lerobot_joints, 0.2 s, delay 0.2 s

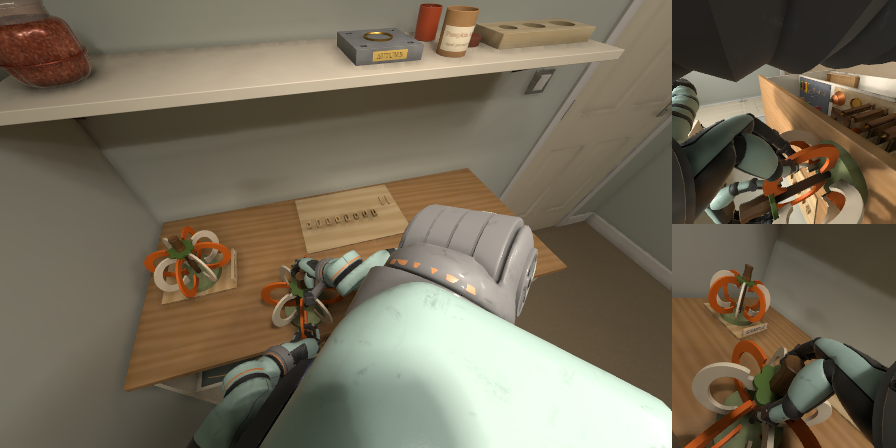R joints -23 52 -25 136 13 -68 105, 275 -274 157, 20 27 -94, 89 -45 6, 61, tips 12 2 104, 18 74 105, 4 77 106. L joints 25 8 -77 95 47 -41 -64, 206 -193 116, 52 -52 -68, 72 69 2, 1, tips 11 -29 105, 17 -43 105, 1 -43 105. Torso joints 436. Base. Head -57 49. Camera 34 -68 746, 36 -55 -76, -84 -55 0
{"right_j1.pos": -23.2, "right_j2.pos": 52.0, "right_j3.pos": -25.2, "right_j4.pos": 136.1, "right_j5.pos": 13.0, "right_j6.pos": -68.4, "right_j7.pos": 105.2, "right_grip.pos": 76, "right_thumb_x.pos": 12.3, "right_thumb_y.pos": 1.7, "right_thumb_z.pos": 104.5, "right_index_x.pos": 18.0, "right_index_y.pos": 74.4, "right_index_z.pos": 105.4, "right_middle_x.pos": 3.7, "right_middle_y.pos": 76.5, "right_middle_z.pos": 105.5, "left_j1.pos": 25.4, "left_j2.pos": 8.1, "left_j3.pos": -77.1, "left_j4.pos": 95.0, "left_j5.pos": 46.5, "left_j6.pos": -41.0, "left_j7.pos": -63.9, "left_grip.pos": 2, "left_thumb_x.pos": 11.3, "left_thumb_y.pos": -29.3, "left_thumb_z.pos": 104.7, "left_index_x.pos": 17.0, "left_index_y.pos": -43.3, "left_index_z.pos": 104.6, "left_middle_x.pos": 1.1, "left_middle_y.pos": -43.3, "left_middle_z.pos": 105.4, "t1.pos": 436.5, "forward.pos": 0.0, "left.pos": 0.0, "turn_left.pos": 0.0, "pan.pos": -57.0, "tilt.pos": 49.0}

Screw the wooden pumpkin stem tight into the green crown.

{"right_j1.pos": -25.0, "right_j2.pos": 58.9, "right_j3.pos": -22.2, "right_j4.pos": 135.6, "right_j5.pos": 16.4, "right_j6.pos": -54.7, "right_j7.pos": 103.5, "right_grip.pos": 51, "right_thumb_x.pos": 13.1, "right_thumb_y.pos": 15.3, "right_thumb_z.pos": 104.1, "right_index_x.pos": 17.5, "right_index_y.pos": 63.6, "right_index_z.pos": 104.9, "right_middle_x.pos": 3.8, "right_middle_y.pos": 68.3, "right_middle_z.pos": 105.1, "left_j1.pos": 25.3, "left_j2.pos": 8.0, "left_j3.pos": -77.1, "left_j4.pos": 95.0, "left_j5.pos": 46.4, "left_j6.pos": -40.9, "left_j7.pos": -63.8, "left_grip.pos": 0, "left_thumb_x.pos": 14.0, "left_thumb_y.pos": -46.3, "left_thumb_z.pos": 98.7, "left_index_x.pos": 17.3, "left_index_y.pos": -39.3, "left_index_z.pos": 102.8, "left_middle_x.pos": 3.8, "left_middle_y.pos": -33.5, "left_middle_z.pos": 100.1, "t1.pos": 436.5, "forward.pos": 0.0, "left.pos": 0.0, "turn_left.pos": 0.0, "pan.pos": -56.9, "tilt.pos": 49.0}
